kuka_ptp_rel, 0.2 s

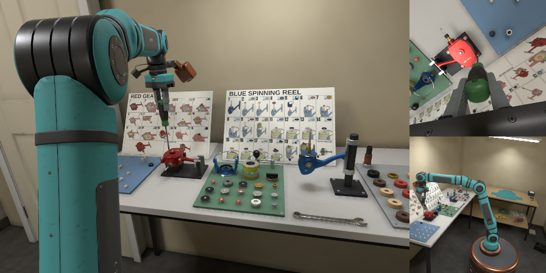R joints -17 17 73 0 89 39, 797 226 240, 0 -1 -100, 37 93 -1, 31. Base. Camera -18 -216 430, 89 31 -33, 31 -95 -7

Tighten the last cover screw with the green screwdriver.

PTP_REL {A1 0.04, A2 0.02, A3 -0.03, A4 -0.03, A5 0.01, A6 -23.16}
GRIP(0.0)
